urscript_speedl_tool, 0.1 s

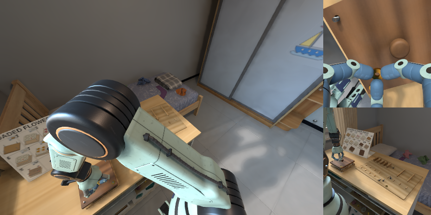R -313 662 137, 1 100 0, 26 0 97, 12, tips 0 -14 132, 12 7 132, -12 6 132. Base. Camera 751, 0 70 72, 100 0 0

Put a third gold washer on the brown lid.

speedl(in_tool([0.081, -0.214, -0.032, 0.00, 0.00, 0.00]), a=5)
rq_move(255)
set_thumb([0.000, 0.000, 0.000])
set_index([0.000, 0.000, 0.000])
set_middle([0.000, 0.000, 0.000])
set_base([0.000, 0.000, 0.00])
